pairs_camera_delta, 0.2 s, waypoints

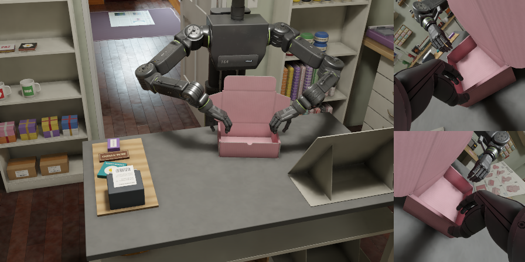R 95 -9 1686, 7 85 52, 100 -2 -9, 40, tips 13 13 104, 17 66 105, 3 65 105, -10 66 102, -23 68 92. L 338 -6 1687, -12 85 52, 99 7 12, 30, tips 13 -18 104, 18 -61 105, 3 -60 105, -11 -61 102, -23 -63 92. Base. Camera 975, 1 -85 -52

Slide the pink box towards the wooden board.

R: position x=+0 y=+6 z=+5 grip=-4 thumb thumb_x=+0 thumb_y=+4 thumb_z=+0 index index_x=+0 index_y=-3 index_z=+0 middle middle_x=+0 middle_y=-3 middle_z=+0 ring ring_x=+0 ring_y=-3 ring_z=+0 little little_x=+0 little_y=-3 little_z=+0 | L: position x=+0 y=+5 z=+4 rotation rx=-0.4 ry=+0.0 rz=+0.0 grip=-2 thumb thumb_x=+0 thumb_y=-2 thumb_z=+0 index index_x=+0 index_y=+2 index_z=+0 middle middle_x=+0 middle_y=+2 middle_z=+0 ring ring_x=+0 ring_y=+2 ring_z=+0 little little_x=+0 little_y=+2 little_z=+0 | base forward=+0 left=+0 turn_left=+0.0
